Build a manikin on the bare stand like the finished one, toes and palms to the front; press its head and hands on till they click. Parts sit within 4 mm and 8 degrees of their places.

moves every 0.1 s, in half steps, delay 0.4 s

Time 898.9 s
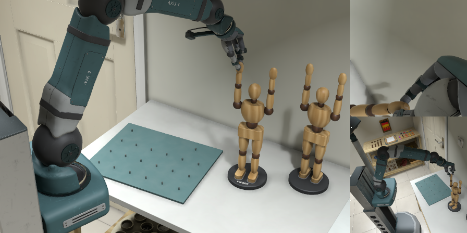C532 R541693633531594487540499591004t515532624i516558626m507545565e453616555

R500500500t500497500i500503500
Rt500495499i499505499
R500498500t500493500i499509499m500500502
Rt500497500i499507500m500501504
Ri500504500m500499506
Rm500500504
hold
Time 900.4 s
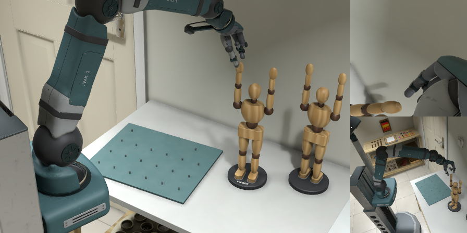C532 R539687632531594487540499591026t515519624i515575625m507544573e451615553

R448508452498500502500
R470508472
hold
hold
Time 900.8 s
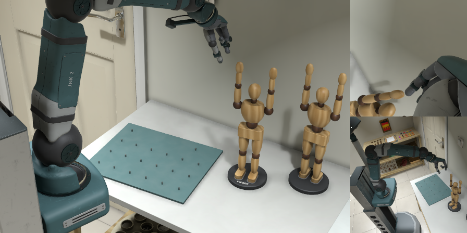C532 R525679620532594487540499592028t515517624i515577625m506543574e437609540

hold
hold
hold
R500500500
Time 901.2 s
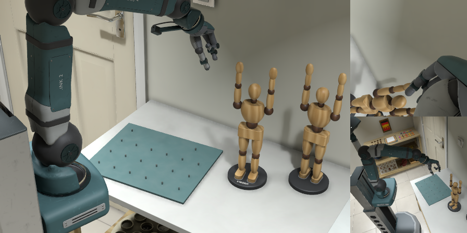C532 R518680613531594487540499592028t515517624i515577625m506543574e430608534

hold
hold
hold
hold
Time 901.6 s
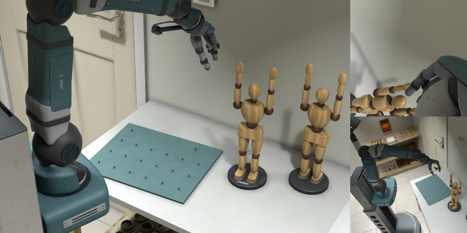C532 R518681613531594487540500592028t515517624i515577625m506543574e431608535

hold
hold
hold
hold
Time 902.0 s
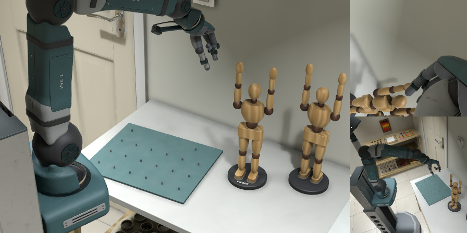C532 R518681613531594487540500592028t515517624i515577625m506543574e431608535

done
